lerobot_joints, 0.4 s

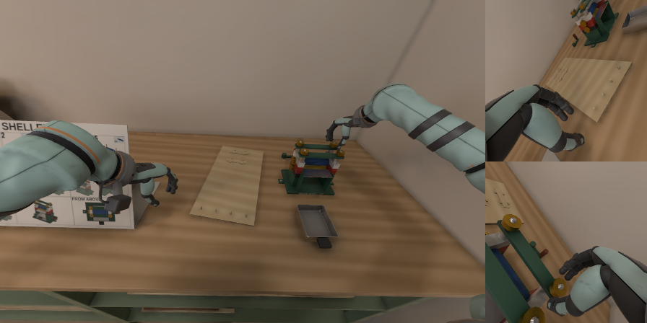R joints 56 88 -28 88 104 -83 43, 568 -470 180, 0 -1 -100, 100 -7 0, 37, tips 11 15 104, 20 64 106, 6 64 105. L joints 74 56 -40 124 101 -99 69, 460 84 162, 0 0 -100, -76 65 0, 30, tips 12 -18 105, 20 -61 105, 5 -61 105. Torso joints 204. Base. Camera 174 -24 476, 75 -22 -63, -24 -97 4
{"right_j1.pos": 55.7, "right_j2.pos": 87.9, "right_j3.pos": -28.1, "right_j4.pos": 87.6, "right_j5.pos": 103.8, "right_j6.pos": -82.6, "right_j7.pos": 43.0, "right_grip.pos": 46, "right_thumb_x.pos": 11.4, "right_thumb_y.pos": 14.5, "right_thumb_z.pos": 104.4, "right_index_x.pos": 20.3, "right_index_y.pos": 64.2, "right_index_z.pos": 105.6, "right_middle_x.pos": 6.1, "right_middle_y.pos": 63.9, "right_middle_z.pos": 105.3, "left_j1.pos": 74.3, "left_j2.pos": 56.1, "left_j3.pos": -39.8, "left_j4.pos": 124.4, "left_j5.pos": 101.4, "left_j6.pos": -99.4, "left_j7.pos": 69.0, "left_grip.pos": 37, "left_thumb_x.pos": 12.2, "left_thumb_y.pos": -17.9, "left_thumb_z.pos": 104.8, "left_index_x.pos": 20.4, "left_index_y.pos": -60.8, "left_index_z.pos": 105.1, "left_middle_x.pos": 5.1, "left_middle_y.pos": -60.6, "left_middle_z.pos": 105.4, "t1.pos": 204.3, "forward.pos": 0.0, "left.pos": 0.0, "turn_left.pos": 0.0}

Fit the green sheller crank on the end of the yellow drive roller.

{"right_j1.pos": 62.9, "right_j2.pos": 87.5, "right_j3.pos": -30.2, "right_j4.pos": 81.1, "right_j5.pos": 103.1, "right_j6.pos": -90.9, "right_j7.pos": 45.5, "right_grip.pos": 45, "right_thumb_x.pos": 12.2, "right_thumb_y.pos": 15.0, "right_thumb_z.pos": 104.4, "right_index_x.pos": 20.2, "right_index_y.pos": 63.7, "right_index_z.pos": 105.7, "right_middle_x.pos": 6.3, "right_middle_y.pos": 63.8, "right_middle_z.pos": 105.0, "left_j1.pos": 74.4, "left_j2.pos": 56.0, "left_j3.pos": -39.9, "left_j4.pos": 124.3, "left_j5.pos": 101.4, "left_j6.pos": -99.4, "left_j7.pos": 69.0, "left_grip.pos": 37, "left_thumb_x.pos": 12.3, "left_thumb_y.pos": -18.6, "left_thumb_z.pos": 104.8, "left_index_x.pos": 20.4, "left_index_y.pos": -60.8, "left_index_z.pos": 105.1, "left_middle_x.pos": 5.0, "left_middle_y.pos": -60.1, "left_middle_z.pos": 105.4, "t1.pos": 204.4, "forward.pos": 0.0, "left.pos": 0.1, "turn_left.pos": 0.0}
